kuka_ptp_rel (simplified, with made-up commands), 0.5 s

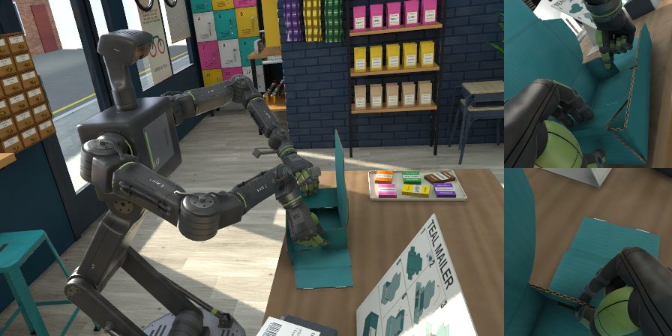R joints 70 22 -86 86 38 -91 162, 587 -99 856, 48 32 -82, 13 -95 -30, 0, tips 15 37 123, 18 48 121, 6 45 62, -11 43 56, -22 41 51. L joints 96 52 -125 105 5 2 78, 504 124 891, 24 -31 -92, -52 76 -39, 41, tips 15 -23 124, 21 -76 125, 4 -82 125, -12 -81 121, -28 -76 109. Torso joints 411. Base. Camera 662 -1068 1523, -24 89 -40, 97 21 -12

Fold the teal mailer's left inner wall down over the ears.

L: PTP_REL {A1 6.46, A2 -2.86, A3 -6.40, A4 5.34, A5 4.43, A6 -11.16, A7 3.84}
L: GRIP(69.6)
L: SET_thumb({thumb_x -0.5, thumb_y 14.9, thumb_z 0.1})
L: SET_index({index_x 0.1, index_y -10.8, index_z 1.1})
L: SET_middle({middle_x 0.2, middle_y -13.8, middle_z -0.2})
L: SET_ring({ring_x 0.0, ring_y -11.2, ring_z 0.1})
L: SET_little({little_x 0.0, little_y -10.9, little_z 0.1})
